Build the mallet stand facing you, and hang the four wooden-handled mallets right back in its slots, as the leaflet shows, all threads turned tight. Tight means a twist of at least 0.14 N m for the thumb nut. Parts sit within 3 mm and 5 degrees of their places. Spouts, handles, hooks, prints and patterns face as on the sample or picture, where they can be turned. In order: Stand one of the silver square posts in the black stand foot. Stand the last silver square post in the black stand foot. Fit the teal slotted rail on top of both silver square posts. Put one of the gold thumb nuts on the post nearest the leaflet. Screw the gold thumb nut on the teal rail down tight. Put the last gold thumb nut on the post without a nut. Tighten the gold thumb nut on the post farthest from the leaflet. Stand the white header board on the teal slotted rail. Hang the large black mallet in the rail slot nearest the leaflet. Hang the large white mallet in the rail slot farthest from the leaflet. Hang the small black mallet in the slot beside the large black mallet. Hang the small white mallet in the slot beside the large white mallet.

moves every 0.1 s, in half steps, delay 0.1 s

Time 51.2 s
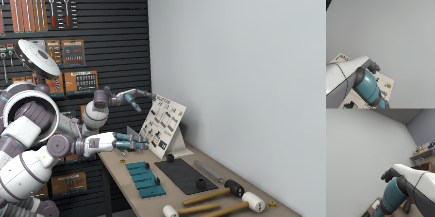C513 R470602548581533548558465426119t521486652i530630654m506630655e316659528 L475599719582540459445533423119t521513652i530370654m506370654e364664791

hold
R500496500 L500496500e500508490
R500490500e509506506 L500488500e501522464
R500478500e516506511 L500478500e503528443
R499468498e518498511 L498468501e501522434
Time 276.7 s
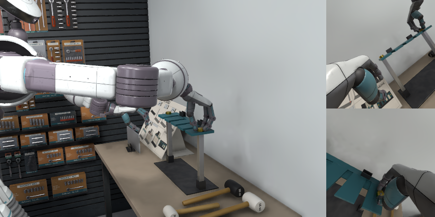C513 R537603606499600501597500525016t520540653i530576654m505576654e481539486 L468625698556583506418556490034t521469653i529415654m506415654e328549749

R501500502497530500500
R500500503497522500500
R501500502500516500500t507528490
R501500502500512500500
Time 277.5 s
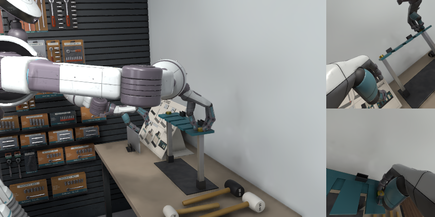C513 R537603606500600500600500497016t519540653i530576654m505576654e484540494 L468625697556583506418556490034t521469653i529415654m506415654e328549749

R498500501500512500500
R500500500500512500500
R500500500500496500500
hold
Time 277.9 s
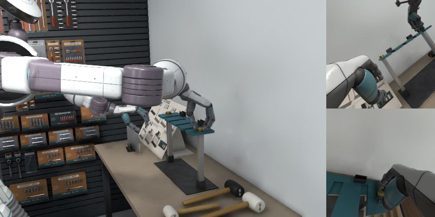C513 R537603606500600501600500491016t519540653i531576654m505576655e485540495 L468625697556583506418556490034t521469653i529415654m506415654e328549749

Rt509528490
hold
hold
R501500502500506500500
R501500502500514500500
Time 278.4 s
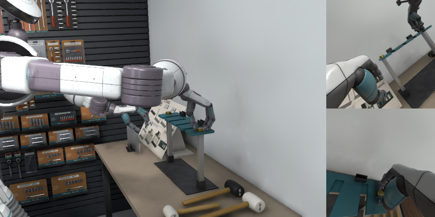C513 R537603606500600500600500495016t520540653i531576654m505576654e484540494 L468625697556583506418556490034t521469653i529415654m506415654e328549749

R500500503500520500500
R500500503500522500500
R500500503500522500500
R501500502500522500500e507496522
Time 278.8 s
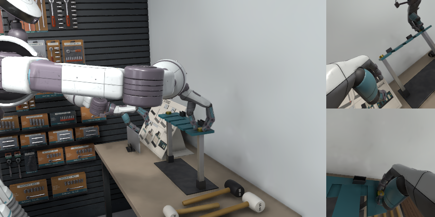C513 R537603606500600501598500482016t520540653i531576654m505576654e485541498 L468625697556583506418556490034t521469653i529415654m506415654e328549749

R501500502500520500500
hold
hold
hold
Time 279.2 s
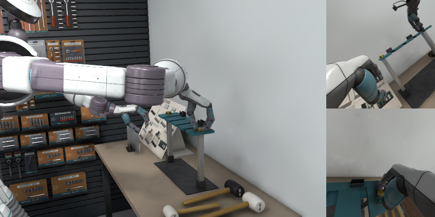C513 R537603606500600501596501473016t519540653i531576654m505576655e486541500 L468625698556583506418556489034t521469653i529415654m506415654e328549749

Rt508523492i499485494m501491496
Rt503509498i499494498m500497499
R498498501t500499500i500501500m500501500
hold
R500498500t501500500i500501500
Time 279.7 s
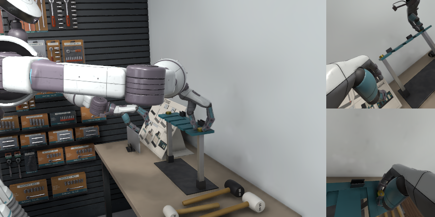C513 R537602606500600501596501473019t518538653i531577654m505578655e486541500 L468625698556583506418556490034t521469653i529415654m506415654e328549749

Rt501500500i500501500m500500499
Rt501498500i500502500m500502500
Rt501494500i500507500m500506500
Rt502492500i499508500m501508500
Rt502494500i499505500m501505500
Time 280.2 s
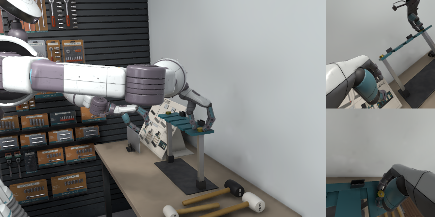C513 R537602606500600501596501472031t520533653i531583654m505584655e486540500 L468625698556583506418556489034t521469653i529415654m506415654e328549749

Rt501498500
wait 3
R500500500500492500500
R499498498500478500500
R498498494500456500500
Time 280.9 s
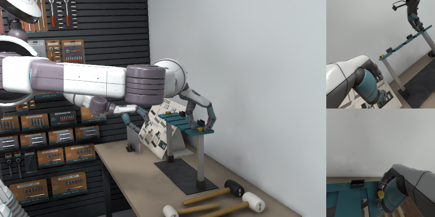C513 R537602606500600501597501474035t521530653i530585654m506586655e486540500 L468625698556583506418556489034t521469653i529415654m506415654e328549749

R498498494500430500500e478490429
R500500493503410500500
R499500496503402500500e470490423
R500502497503412500500
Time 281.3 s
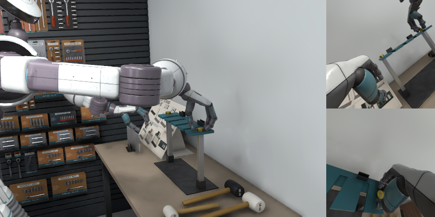C513 R537602605499600500597501525035t521530653i530585654m506586655e481539485 L468625698556583506418556490034t521469653i529415654m506415654e328549749

R502502499503432500500
R502502499503456500500
hold
R502500499503494500500
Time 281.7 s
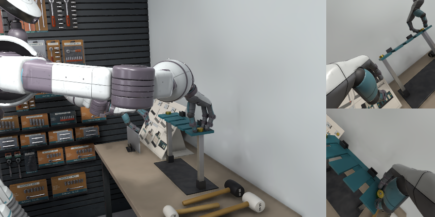C513 R537603605500600499578500563035t521530653i530585654m506586655e478539480 L468625698556583506418556490034t521469653i529415654m506415654e328549749

hold
Rt500504500i500497500m500496500
Rt500507500i500494500m500493500
Rt500510500i500491500m500490500
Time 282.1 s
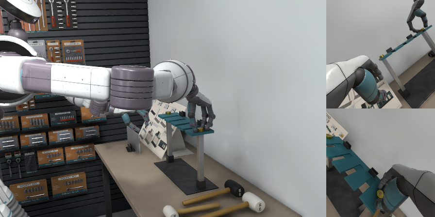C513 R537603605500600500577500563031t521532653i530584655m506584655e478539479 L468625698556583506418556490034t521469653i529415654m506415654e328549749

Rt500509500i500495500m500494500
Rt500499500i500499500m500494500
Rt502510496i500492497m500497498
Rt503524491i499482494m500493496
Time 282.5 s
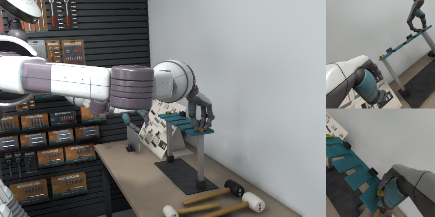C513 R537602605500600501578500563021t521536654i530579655m506576655e478539479 L468625698556583506418556490034t521469653i529415654m506415654e328549749

Rt504531489i499480493m500493496
Rt503525491i499483494m500494497
Rt503525492i500482494
hold
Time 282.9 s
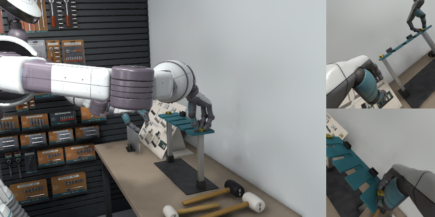C513 R537603605500600501577500563016t521540652i531578654m506575654e478539479 L468625698556583506418556490034t521469653i529415654m506415654e328549749

Rt504526491i500481493m501493497
Ri499481493
Rt504527490i498480493
hold
R498500501500502500500t504529490i498479493m500492497
R500500500500510500500t505531488i499478492
R500500500500522500500t505534486i499475490m501490496
R500500500500528500500t506534486e507496512
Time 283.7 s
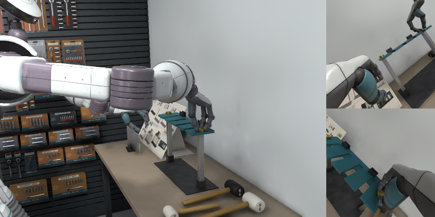C513 R537603605500600501582500558016t520540652i530578654m505575654e479539480 L468625698556583506418556489034t521469653i529415654m506415654e328549749

R500500500500530500500
R500500500500530500500
R500500500497532500500
R500500500497532500500
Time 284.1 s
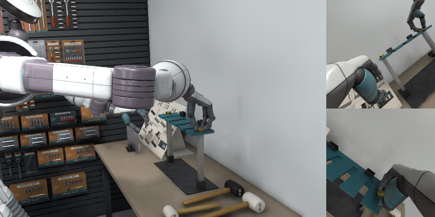C513 R537603605499600501592500540016t518540652i529576654m506576654e480539483 L468625698556583506418556489034t521469653i529415654m506415654e328549749

R502500499499530498500
R500500497500530500500t510534486i500478491m500488494
R500500497500530500500e509496523
R500500497500522500500
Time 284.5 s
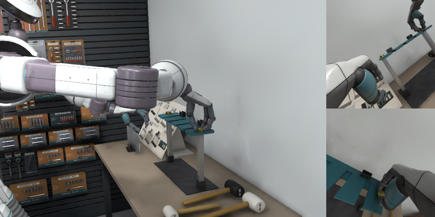C513 R537603605499600501598500520015t516540652i530575654m505577654e482540487 L468625698556583506418556489034t521469653i529415654m506415654e328549749

hold
hold
R500500500500500500500t513533486
hold
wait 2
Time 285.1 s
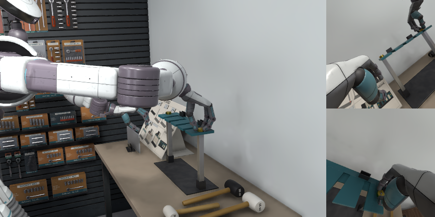C513 R537603605500600501599500517015t517541652i531575654m505577654e482539488 L468625698556583506418556490034t521469653i529415654m506415654e328549749

R500500500500500500500
hold
Rt514533486m502487495
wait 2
Rt507518494i499489496m500493497
R502500499t499500500i500499500m499499500
R502498499499502498500t499500500i500501500m499500500
Rt499500500m500501500
R502500499t500500499i500501499
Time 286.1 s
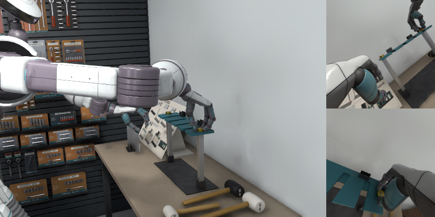C513 R537602605500600501599500517019t517538652i531577654m504578655e482539488 L468625698556583506418556489034t521469653i529415654m506415654e328549749

Rm500501499
Rt501496499i500505500m500505499
Rt503492501i499509501m501507500
Rt504492501i498510501
